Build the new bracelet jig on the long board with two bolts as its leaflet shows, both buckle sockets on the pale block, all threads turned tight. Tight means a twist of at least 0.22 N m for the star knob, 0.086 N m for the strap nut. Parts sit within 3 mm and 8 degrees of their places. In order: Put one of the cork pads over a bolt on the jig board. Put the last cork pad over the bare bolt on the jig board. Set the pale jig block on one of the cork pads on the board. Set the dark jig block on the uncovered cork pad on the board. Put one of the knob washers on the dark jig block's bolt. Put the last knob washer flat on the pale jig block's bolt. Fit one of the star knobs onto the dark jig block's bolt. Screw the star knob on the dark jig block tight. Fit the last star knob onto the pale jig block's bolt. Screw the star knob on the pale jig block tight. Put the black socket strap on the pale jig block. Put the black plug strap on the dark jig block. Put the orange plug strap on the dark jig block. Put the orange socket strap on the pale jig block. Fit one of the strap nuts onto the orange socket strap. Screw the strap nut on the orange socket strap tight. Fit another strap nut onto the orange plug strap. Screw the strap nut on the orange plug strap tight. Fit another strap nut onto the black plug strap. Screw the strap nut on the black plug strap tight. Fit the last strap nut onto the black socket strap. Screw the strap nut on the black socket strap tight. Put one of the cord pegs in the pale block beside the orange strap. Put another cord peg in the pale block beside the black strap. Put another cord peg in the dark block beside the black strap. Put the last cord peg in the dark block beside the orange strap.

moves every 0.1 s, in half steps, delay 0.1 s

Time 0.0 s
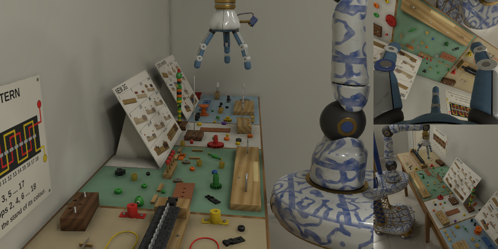C516 R528535549500600500479500402142t500418647i571541647m429541647e597483509

hold
R500494500
R500484500e500484500
R500470500e500466500
R500456500e500458500
R500448500e498460501
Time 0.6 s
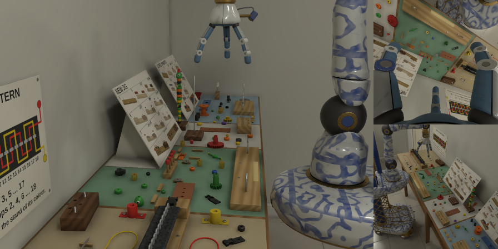C516 R528528549500600500479500402142t500418647i571541647m429541647e597477509

R500454500e498460501
R500458500e500460500
R500462500e500460500
R500460500e500460500
R500460500e500460500
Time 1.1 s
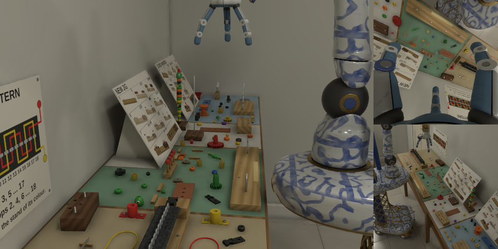C516 R528516548500600500479500402142t500418647i571541647m429541647e597466509

R500462500e500460500
R500468500e502460499
R500480500e502466499
hold
hold
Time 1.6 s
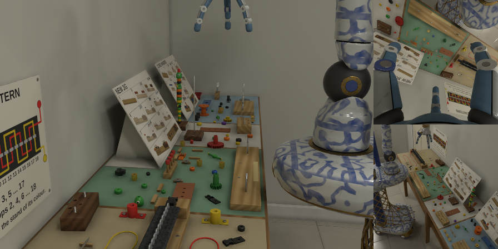C516 R528509548500600500479500402142t500418647i571541647m429541647e597457509

hold
hold
hold
B500498500
B499492501
B497483503
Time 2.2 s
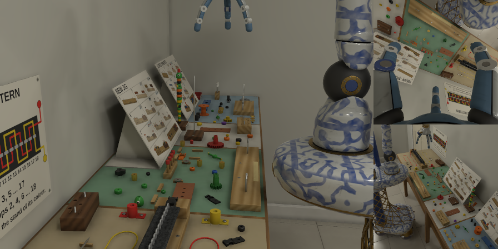C516 R528509549500600500479500402142t500418647i571541647m429541647e598458511

B496474504
B496467505
B495461505
B494457506
B494454507
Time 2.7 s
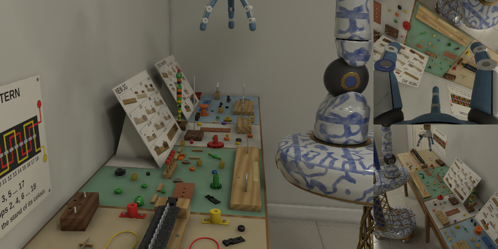C516 R533509566500600500481500402142t500418647i571541647m429541647e604458528

B494454507
B494457506
B495462505
B496468505
B497475504
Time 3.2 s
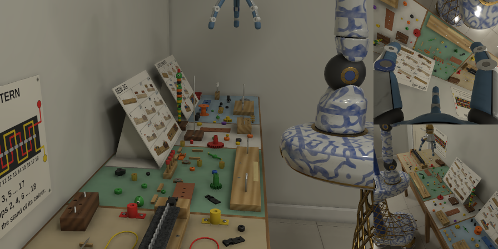C516 R539509586500600500483500401142t500418647i571541647m429541647e611458549

B498484502
B499493501
hold
hold
hold
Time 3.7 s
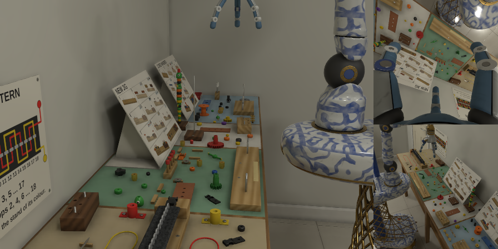C516 R540509589500600500484500401142t500418647i571541647m429541647e612458554

R502510528499506498500
R505520557499512494500
R505530584500516491500
R508536600500520491500
R509538607500522491500
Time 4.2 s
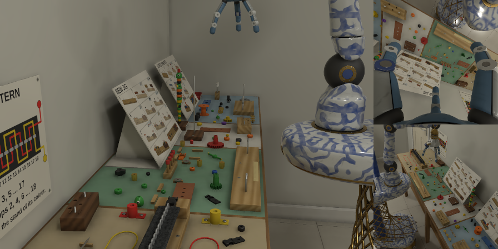C516 R542515606506600498472500404142t500418647i571541647m429541647e602459557

R510540608502524490500
R508540609504524489500
R509540611504522489500
R511540610504522489500
R511540610504522489500
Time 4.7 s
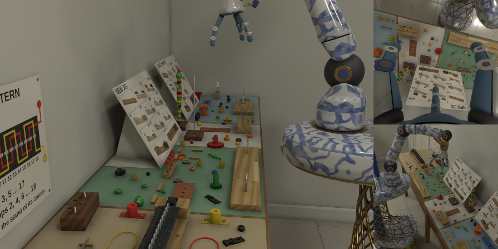C516 R545526636516599497452505412142t500418647i571541647m429541647e582468572

R508540609504522489500
R508540605505522491500
R508536596505520491500
R508528581505516493500
R504520556505510496500
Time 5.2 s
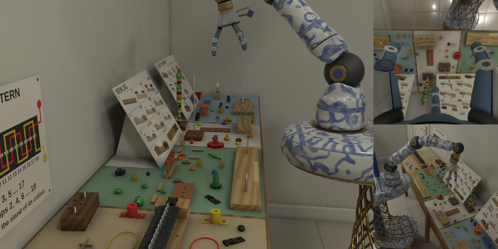C516 R548535663524597495437512423142t500418647i571541647m429541647e570487595

R503514534503506496500
R501506515
hold
hold
hold
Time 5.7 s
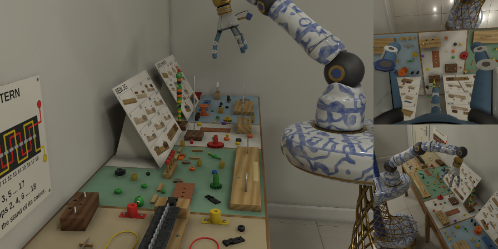C516 R548537668526597496435514425142t500418647i571541647m429541647e570491600

hold
R500500500
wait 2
R488500475
R472500447499498498500
R460496421e482464433
R453498407498498496500
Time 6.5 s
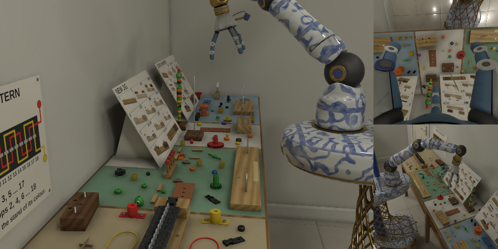C516 R543537657526596496436514425142t500418647i571541647m429541647e567486590

R450498400498498496500
R450498400498498496500
R450498400498496496500
R451498402
R456500412496498497500
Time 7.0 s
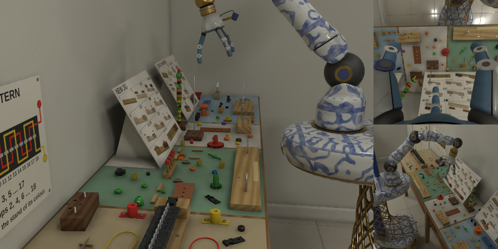C516 R529537630529596496438516423142t500418647i571541647m429541647e566478572

R464500429496498497500
R475500452
R485498469
R493498486
hold
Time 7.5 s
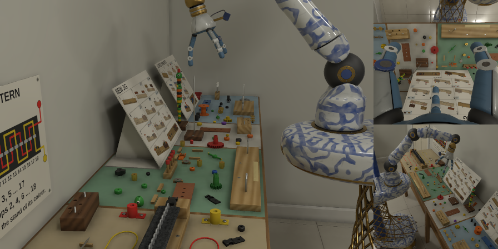C516 R523537617530595495439516422142t500418647i571541647m429541647e565477567

hold
hold
R500500500
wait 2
R497500470
R493500439
R490498409e516478450
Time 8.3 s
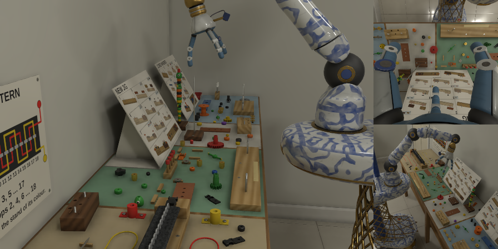C516 R522537613530595495439515422142t500418647i571541647m429541647e566475563

R489498394
R488498386
R489498384
R489500384
R488500386
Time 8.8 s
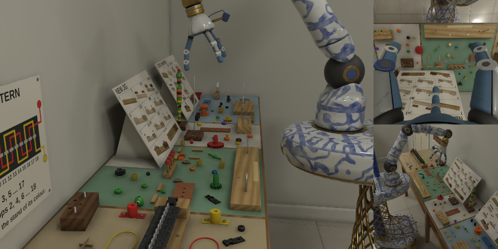C516 R519537583530595496439516422142t500418647i571541647m429541647e573469550

R487498400
R491498416
R494500441
R496500464
R497500484
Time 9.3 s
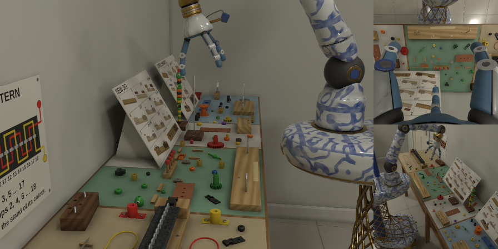C516 R516537560530595496439516422142t500418647i571541647m429541647e575468545

hold
R500500500
hold
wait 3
R503500474500498500500
R506500444499496503500
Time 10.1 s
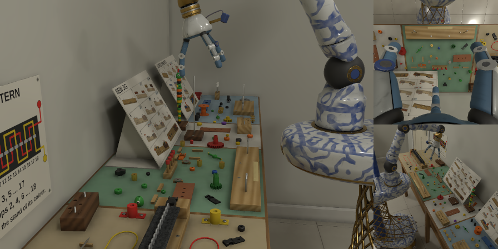C516 R516537558530595495439515422142t500418647i571541647m429541647e576468544

R508498419499496503500e521492474
R508498401499496503500e521494470
R509500394500496504500e520494473
R511498393498496505500
R511498393497496504500
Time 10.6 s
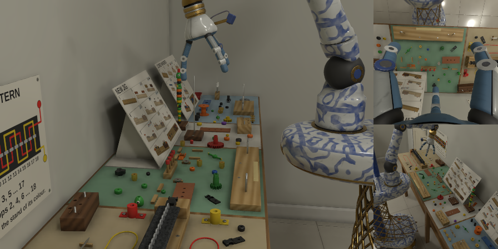C516 R518537533527596496442513420142t500418647i571541647m429541647e582466537

R509500394497494504500
R507500408
R507498426497498504500
R504500449499498503500
R504500467498498501500
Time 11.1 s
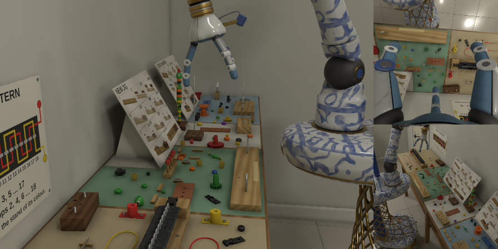C516 R520537508524597496445511417142t500418647i571541647m429541647e582467531

R501500484
hold
hold
hold
hold
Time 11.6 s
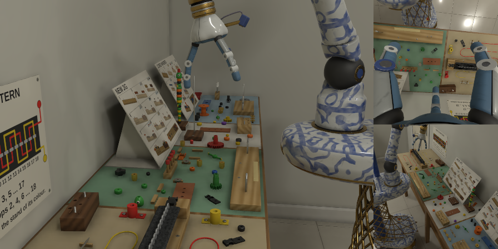C516 R520537505524597496445510417142t500418647i571541647m429541647e582467530

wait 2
R495516503503508501500t500505500i495497500m505497500
R487534504506516504500t500511500i491495500m509495500
R480550505507524505500t500512500i490494500m510494500
R475564508507530505500t500510500i491495500m509495500
R474572510508534507500t500507500i491495500m509495500
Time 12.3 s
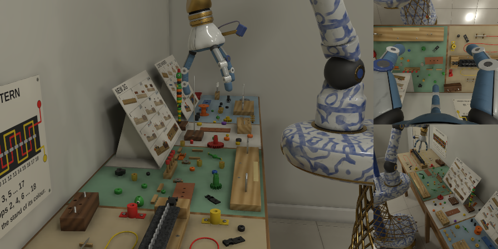C516 R516546506521598497434512426125t500430647i561535647m439535647e579469528

R471574509509536509500t500505500i491495500m509495500e485516478
R471574509507538510500t500505500i491495500m509495500e482518476
R471576509506538508500t500506500i491495500m509495500
R471574509506536508500t500507500i491494500m509495500
R471576509505536511500t500508500i492495500m508495500
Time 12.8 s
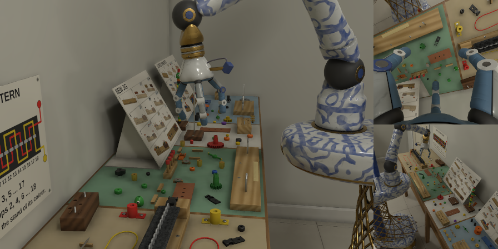C516 R508567509514599498412512455099t500439647i548528647m452528647e573475522

R471576509505538511500t500508500i496498500m504498500
R471574509504538509500t500508500i497499500m503498500
R471574509504536509500t500498500i497499500m503498500
R473574508503536510500t500503499i489494498m511494498
R473570508503534510500t500502500i500499500m500500499
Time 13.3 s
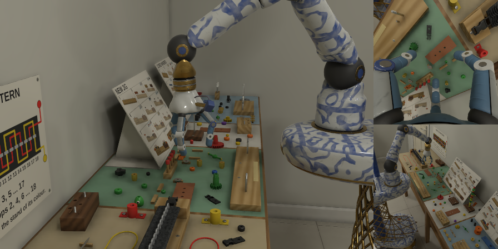C516 R500588511506600499401506489083t500447647i541524647m459524647e564484517

R475564508502532508500i502501500m498501500
R482552504501524506500t500503500
R490542503501514506500
R496528502500506504500e492516488
R498518501
